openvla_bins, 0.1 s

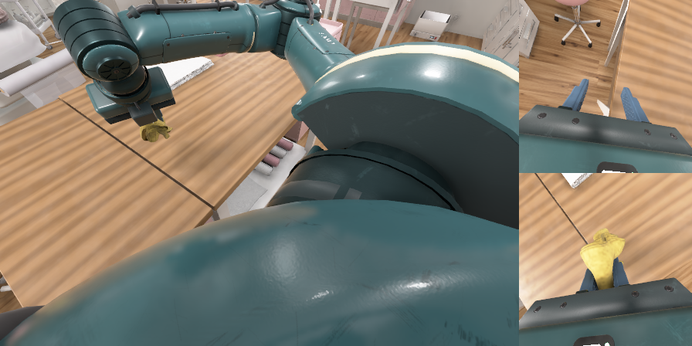R -226 -112 430, -24 15 96, 87 -40 28, 21. L -453 219 242, -45 20 87, 58 -67 46, 60. Base. Head -54 54. Camera 1265, 0 -58 -81

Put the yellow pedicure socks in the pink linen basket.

128 128 128 128 128 128 29 128 128 128 128 128 128 138 127 126 129 128 128
